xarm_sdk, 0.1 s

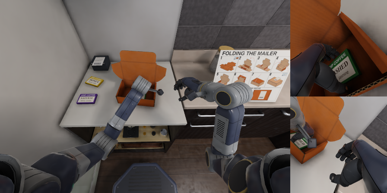R 450 -174 153, 22 22 -95, 95 18 26, 44, tips 15 17 125, 21 76 125, 4 76 125, -13 77 121, -27 79 109. L 556 30 19, 3 26 -97, -99 14 0, 87, tips 15 4 124, 21 -97 125, 4 -97 125, -12 -98 122, -28 -98 106. Base. Camera 109 -2 554, 63 -1 -78, -2 -100 0
right.set_servo_cartesian([450.0, -174.1, 153.1, 164.6, -9.5, 103.6])
right.set_gripper_position(386)
right.move_thumb(14.8, 17.5, 124.6)
right.move_index(20.9, 76.3, 125.3)
right.move_middle(3.9, 75.9, 125.3)
right.move_ring(-12.8, 76.8, 121.4)
right.move_little(-27.4, 78.7, 109.5)
left.set_servo_cartesian([556.1, 29.7, 19.2, 179.9, 15.0, -98.1])
left.set_gripper_position(768)
left.move_thumb(14.7, 4.3, 124.3)
left.move_index(20.7, -97.4, 125.2)
left.move_middle(3.9, -97.4, 125.1)
left.move_ring(-12.4, -98.1, 121.8)
left.move_little(-27.7, -97.9, 105.7)
base.move(0.0, 0.0, 0.0)

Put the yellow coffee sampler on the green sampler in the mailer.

right.set_servo_cartesian([450.0, -174.0, 153.0, 164.6, -9.4, 103.6])
right.set_gripper_position(389)
right.move_thumb(14.9, 17.6, 124.7)
right.move_index(21.6, 76.4, 125.2)
right.move_middle(3.9, 75.7, 124.7)
right.move_ring(-12.8, 76.0, 121.8)
right.move_little(-28.0, 79.1, 109.3)
left.set_servo_cartesian([554.0, 29.7, 32.1, 179.9, 15.0, -98.1])
left.move_thumb(14.8, 4.2, 124.4)
left.move_middle(4.0, -97.9, 125.1)
left.move_ring(-12.4, -97.9, 121.8)
left.move_little(-27.7, -98.1, 105.9)
base.move(-0.1, 0.0, 0.0)
